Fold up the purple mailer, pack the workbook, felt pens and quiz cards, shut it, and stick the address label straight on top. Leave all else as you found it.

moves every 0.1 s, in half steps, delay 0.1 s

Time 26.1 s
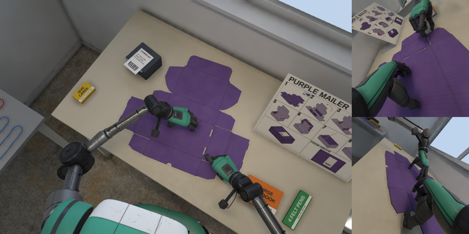C569 R532792311476594523444467576038t513510611i515582611m506543574r490540566l479539559e592740208 L503793353502600501401501512081t511504623i521408625m504407625r488405622l472404607e410751312

R447444526504500514500
R439454527505500509500
R431472528505498505500
R428492531500494502500
R428514531495492497500
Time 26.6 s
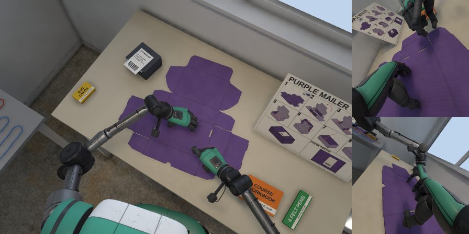C569 R517781317467591525446460574036t515512611i515582611m506543574r490540566l479539559e589749214 L503793353501600501401501511082t512504624i521407625m504407625r488405622l472404607e410751312

R433532528493490495500
R445552522491490493500
R456560516491488491500
R475544510493492493500
hold
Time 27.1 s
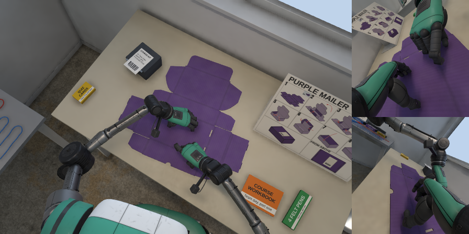C569 R502791322471594516437468571036t515512611i515582611m506543574r490540566l479539559e579762227 L503793353501600501401501511082t512504624i521407625m504407625r488405622l472404607e410751312

hold
hold
R541492488503510490500 L500510498i500498500r500499500
R577484475505518477500 L497492496t503499501i500496500m500496501r500497500l500498499
R600484461506522469500 L473484482498506502500t503503501i500494500m500494501r500495500l500496498e470490500
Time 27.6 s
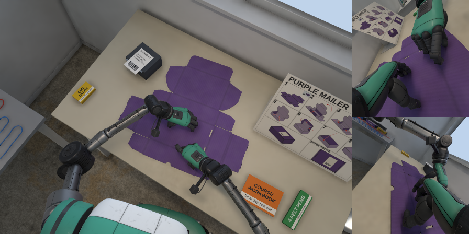C569 R507791320477596518439471573036t515512611i515582611m506543574r490540566l479539559e579762227 L503793353501600500401501512081t513502624i521406625m504407625r488405622l472404607e410751312

R597492458506522469500 L447482469500514502500t501505500i500495500m500494500r500495500l500496498
R597494456506522469500 L430492464500516500500
R591498459504522471500 L436506465500514500500
R568514470503516479500 L459522480498510500500
R540532482502510488500 L485532492
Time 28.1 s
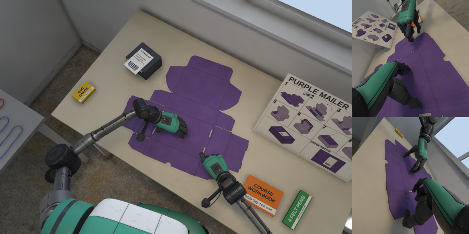C569 R532789311505597525448482583036t515512611i515582611m506543574r490540566l479539559e590746211 L490791345500600501402500522092t515507624i521400625m504400625r488399622l472400604e398750309

R517536493 L498536500
R506526497 L498540500
R500516500 L496542501m499498501
Lt500497501m499497502
Lt500496501i500499500m499496502
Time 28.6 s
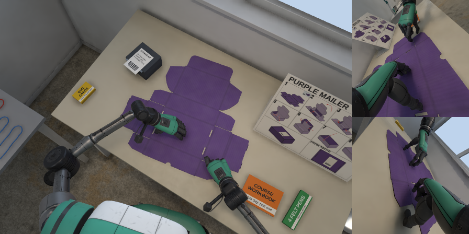C569 R535794309509596526449482584034t513513610i515582611m506543574r490540566l479539559e590744207 L490793345502600501403502523093t515510624i521400625m504403624r488399622l472400604e397751308

Rt502499502 Lm499495502
Rt503498502 Lt500495502m499494503
R497506508 L494538501
R490506512 L494534501t500494502m499493503
R484508514t504499502 L496532501
R482508515t504499502 Lt500495501m499493502
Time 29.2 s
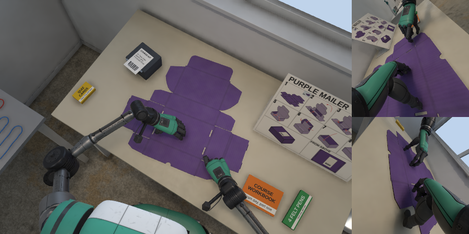C569 R534794310510596525449483584035t514512610i515582611m506543574r490540566l479539559e590745208 L490793345503600501403502523092t515507624i521400625m504402625r488399622l472400604e397751308

R485508510 L498532500m499493502
R491508507
Rt505501501 Lt500495501m499492501
Rt507501501
Rt507502501 Lm498491501
Rt508503500 Lt500494501
R497510505503500508500 Lm498491500
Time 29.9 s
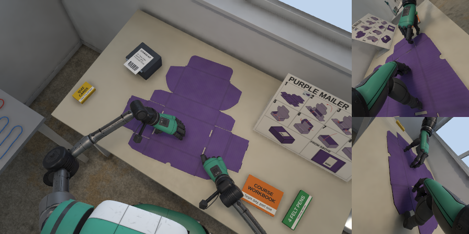C569 R532794311510596525449483584038t513510612i515582611m506543574r490540566l479539559e588749210 L490793345503600501403503523092t515507624i521400625m504401626r488399622l472400604e396751308

R497506505506500513500t508504500 Lm498490500
R497500505507502521500t508504500
R497492505507502523500t509504500
R495494505507502517500t509505499 Lm498489500
hold
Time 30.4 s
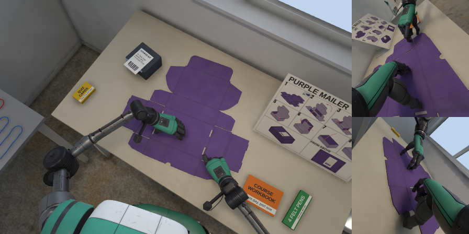C569 R532793311499596529451474583038t514510612i515582611m506543574r490540566l479539559e590745207 L489793345503600501403503523092t515507624i521400625m504401626r488399622l472400604e396751308

R493498505t509506498
Rt509507498 Lt501494501m498489499
Rt509507497 Lm498488499
hold
R493498505501500504500t507507497 Lt501493502
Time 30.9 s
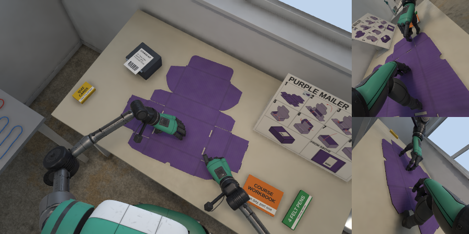C569 R532792311498595530451473583037t517511611i515582611m506543574r490540566l479539559e590744206 L490793345502600501403502523096t514509623i521400625m503395625r488399622l472400604e397751308

R493490505503500508500 Lt502491502m499494500
R491486507503502510500t505507498 Lm499495501
R489484508503502510500 Lm499496501
R489486508 Lt503491502m499497501
Rt505507498 Lt503490502m499498501
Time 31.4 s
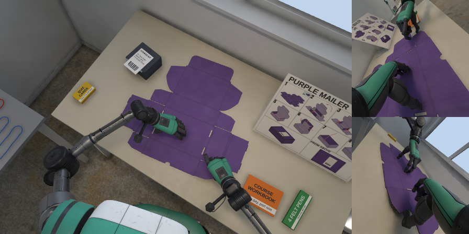C569 R532790311494594532452469582036t516512611i515582611m506543574r490540566l479539559e591741205 L490793345502600501403502523096t514509624i521400625m503395625r488399622l472400604e397751308

Lm500499502
Lt503489503m500500502
Rt505507499
R493500507501502504500 Lt504489503m500501502
R491492509501502506500 Lt502492502i500501500m500499501l500497499
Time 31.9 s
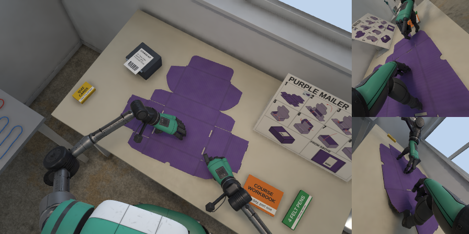C569 R532789311494594532453469582036t516512610i515582611m506543574r490540566l479539559e591741205 L490793345503600501403502523096t514508624i521400625m504396625r488399622l472400604e397751308

R487484510t504508499 Lt501492502i500503501m500502501l500499500
R483478510503500506500 Lt501488502i500506501m500504500
R482480513 Lt501484503i500507502m500505501
R486486512
R489496510500502502500 Lt501485503i500505501
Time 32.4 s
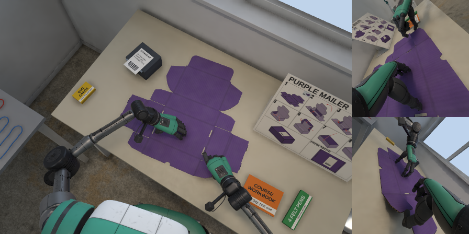C569 R530785311491594533453467582035t515512610i515582611m506543574r490540566l479539559e592740206 L490793345502600501403502523094t514508624i521402626m503397624r488399622l472399604e397751308

Rt504507500 Lt501487502i500504500m501504501
Rt504507501
hold
R489502510 Lt501488502i500503500
R482494513500502502500t505507501 Lt501491502i500502500m501503501
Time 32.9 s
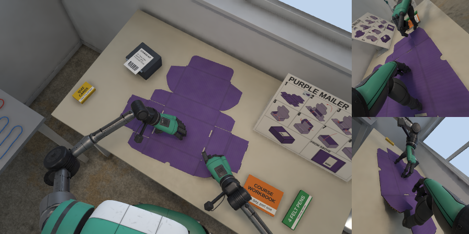C569 R529784312492594533453467582035t515512610i515582611m506543574r490540566l479539559e591741206 L490793345502600501403502522095t514509624i521402626m503397624r488399622l472399604e397751308

R476486514 Lt501493502i500501501
R472484514500504502500 Lt501494502i500500501
R487494508499502504500
R516506496497498507500t507508501
R536528487497494508500t508507501 Lt501491502i500502500m501504501
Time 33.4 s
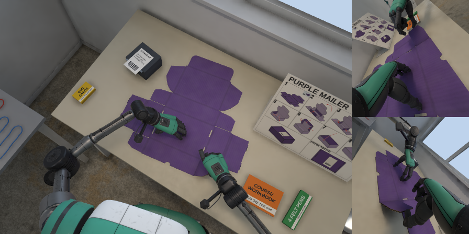C569 R527780312491594532454468583033t514514610i515582611m506543574r490540566l479539559e590744209 L490793345502600501403502523094t514509624i521402626m503397624r488399622l472399604e397751308

R540552484495492509500t505503501 Lt501487502i500504500m500505501
R527560490495492509500t503500501 Lt501486503i500505501
R508552499495492509500t501498500 L494530501499500504500t501486502
R497534505497492508500t500497500 Lt501489502i500503501
Rt499497500 Lt501490502
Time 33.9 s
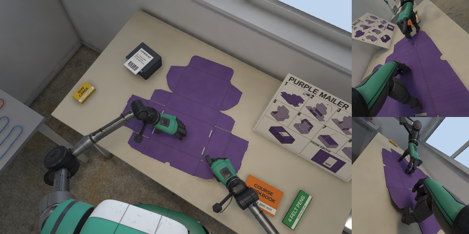C569 R532791309483594528451467581031t518516612i515582611m506543574r490540566l479539559e594734206 L490793345502600501403502523095t514508624i521401626m504396624r488399622l472399604e397751308

Lt501491502m500504501
Rt499499500 Lt501492502i500502500
Li500501500
R501502504t499499499 Lt501493501
R505504503 Lt501494501
R506506501t499499499 Lm500503501
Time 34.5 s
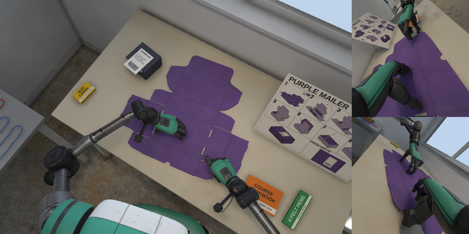C569 R532792309481594527450467580034t516513611i515582611m506543574r490540566l479539559e594735207 L490793345502600501403502523095t514509624i521401626m504396624r488399622l472399604e397751308

R504508501t499499500 Lt501495501i500501500
R500508502 Li500500501
R501506504 Lt501496501
hold
Lt501497501i500499499
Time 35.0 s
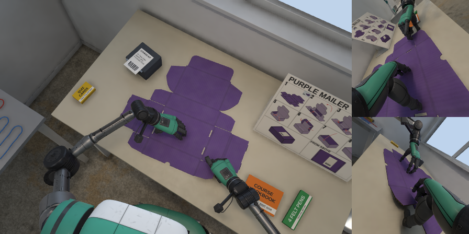C569 R533793309481594527450467580035t515513610i515582611m506543574r490540566l479539559e594734207 L490793345502600501403501523095t514509623i521401626m504396624r488399622l472399604e397751308

Rt500499501 Lt501494502i500500499
Lt501493502i500500499
R491504507498498502500 Lt501491502i500501500m501504502
R476500516497494505500 Lt501488503i500502500
R463484522495494511500t500499501 Lt501487503i500503500m501505502
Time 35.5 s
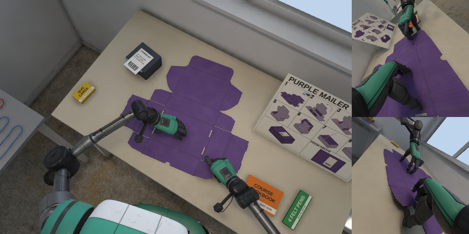C569 R531793309480594526450467580035t515513611i515582611m506543574r490540566l479539559e594735207 L490793345502600501403502523094t514509624i521403627m504397624r488399622l472399604e397751308

R461460524500496516500 Lt501486503i500503500
R455444525502500516500 Lt501482502i500504500m500506501
R447446528506500511500 Lt501479502i500506500m500507501
R436462531505498507500t500501499 Li500506500
R428482535502496502500t501502499 Lt502480503i500505500
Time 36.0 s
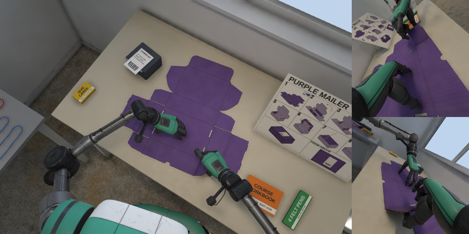C569 R520782315470592527451461578037t514511612i515582611m506543574r490540566l479539559e591743212 L490793345502600501403502522092t514508624i521404627m504397624r488399622l472399604e397751308

R427504537498494498500 Lt502484503i500503500m500506501
R430524534495492497500 Lt501487503i500502500
R438542529493490495500 Lt501488502i500501499m500505501
R449560524489488492500
R466554517489490492500 Lt501487502i500502500
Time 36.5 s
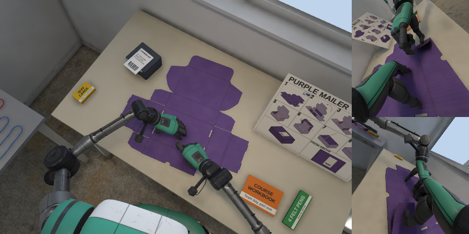C569 R503787322471593522445465576035t515513611i515582611m506543574r490540566l479539559e581760225 L490793345502600501403501523091t514507624i521405627m504397624r488399622l472399604e397751308

R483532510
Lt502488502
Rt501498502 Li500501499
R499512504500500502500 Lt502489502
Lm501504501
Rt502497503
R502508502500498502500t502502498i501497496 Lt502490502
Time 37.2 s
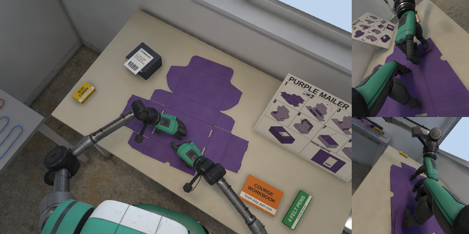C569 R500791323473595517441469575034t514514609i515582611m506543574r490540566l479539559e577763230 L490793345502600501403501523091t513507624i520405627m503397624r488399622l472399604e397751308

R515486494504492501500t502504497i501494496
R532462483510486501500t502504497 Li500500499
R551450474512482498500t501504499i501496500
R560462469510482497500t501505500i501495500
R560482471507484495500t500504500i500495500
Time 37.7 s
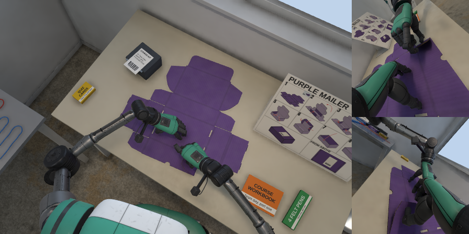C569 R505785319472594520435466568027t517518606i516576608m506543574r490540566l479539559e583756227 L490793345502600501403501523091t514507624i521404627m504397624r488399622l472399604e397751308

R551496474505488493500t500503500i500495500
R534502483503492495500t500502500i501495500
R519506491500494498500i500495500m500500501
R510508499t500502500i500495500
R506508499t500503500i500495500
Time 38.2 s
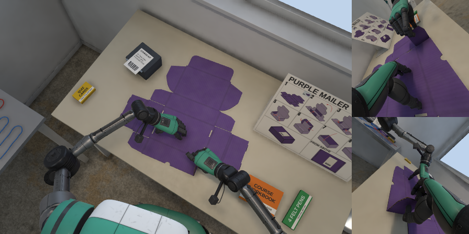C569 R516782313474594522427465559018t517523607i517568608m506544573r490540566l479539559e590745219 L490793345502600501403501523091t514507624i521404627m504397624r488399622l472399604e397751308

R504510499t501504500i501495500
R504510499t501504500i501495500
R504510499t501504500i501495500
R504512499t500504500i500495500
R504512499t500504500i500495500
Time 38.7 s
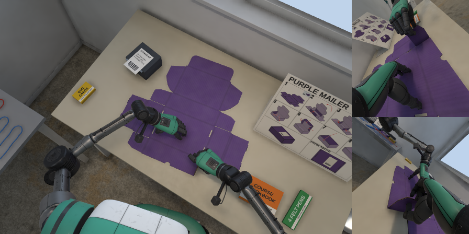C569 R517782313474594522427466559009t518528607i518561608m506544573r490540566l479539559e591744218 L490793345502600501403501523091t514507624i521404627m504397624r488399622l472399604e397751308

R504512497t500504500i501495500
R504512497t500499500i501495500
R502514498t500498499i501495499
R502514498t500502498i500498498m500500502r500500499
Rt501509497i501495496m501500500r500500497l500500498
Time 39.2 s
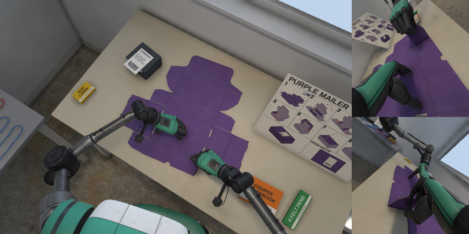C569 R518782312474594522427465559003t518530607i519554608m506544572r490540566l479539559e592743217 L490793345502600501403501523091t514507624i521404627m504397624r488399622l472399604e397751308

Rt501514495i501491494m500500498
Rt502515493i502489493m500500497r500500497l501500497
R498512502m500500497r500500497
Rt502515493i500489494m500500497r500500497l501501498
Rt503514493i502488493m500500497r500500497l501501498
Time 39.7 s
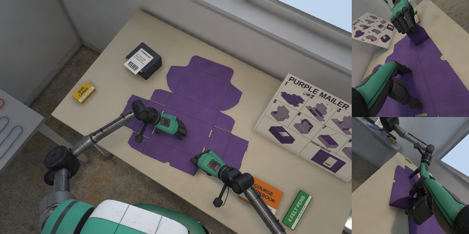C569 R518783311474594522427466559000t516536605i520551606m506545569r490540563l479539556e592743216 L490793345502600501403501523091t514507624i521404627m504397624r488399622l472399604e397751308

Rm500500497r500500497l500500498
Ri503487492m500500497l500500498
R501510508m500500497r500501497l500500498
R503506510500500500500
R507502517l500501498
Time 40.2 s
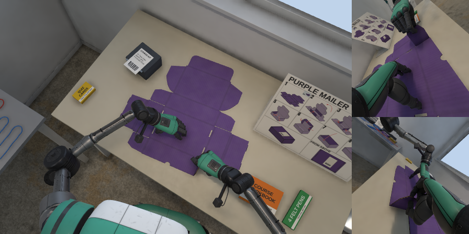C569 R518783311473594522427466559000t516536605i519551606m506545564r490540559l479540553e592743216 L490793345502600501403501523091t513507624i521404627m503397624r488399622l472399604e397751308

R512498527502502498500
R515494536504502497500i503487491r499501499
R519492548503502495500
R525496559505502495500
R528504565505502495500t502513495i503486490r500502499l500501499
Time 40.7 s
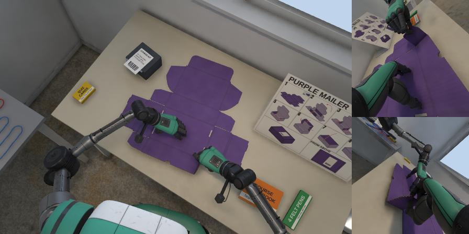C569 R521780316475594524426466558000t517536604i519551607m506545563r490541557l478541551e591744219 L490793345502600501403501522091t513507624i520404627m503397624r488399622l472399604e397751308

R528516567505502495500
R528528565507502495500t502511496i503486488
R525540561507502493500
R522550553507502493500
R516550540505500493500
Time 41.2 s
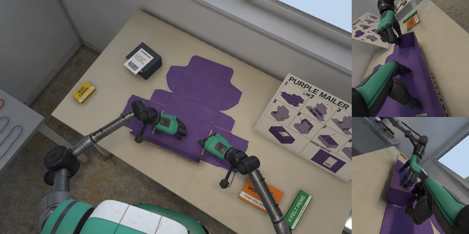C569 R527783330479593529425465556000t518537604i520552608m506545562r490543556l478542551e587750228 L490793345502600501403501522091t513507624i520404627m503397624r488399622l472399604e397751308

R507534523
Rt500510497i503485487
hold
hold
R493490493498502502500t500505499i501492494 L494534501
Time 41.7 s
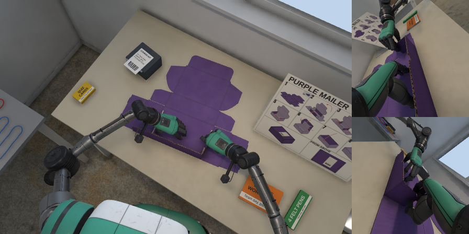C569 R529788335481593531423466555000t519537604i520552608m506545563r490543556l478542551e585753231 L490793345502600501403501522091t514507624i521404627m503397624r488399622l472399604e397751308

R487472480497502505500t501500500i500499500 L494536501
R479466467495502505500t501499499i500501500
R476466463493502505500t501498500i499502500
R477452467492508501500t500498500i499503500
R485440478491516495500t500497502i499503500
